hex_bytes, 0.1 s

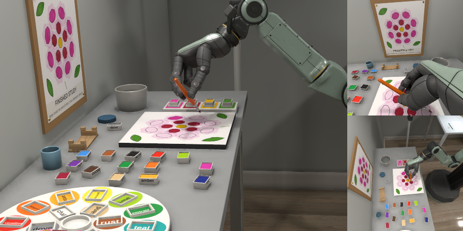R 15 323 1267, -25 80 -55, -88 5 46, 6, tips 20 43 149, 31 66 150, 8 69 150, -14 52 68. Camera 425, -2 29 96, 100 5 0

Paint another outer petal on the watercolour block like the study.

8017F8866800800800FFF800800800800800800800800800800800800
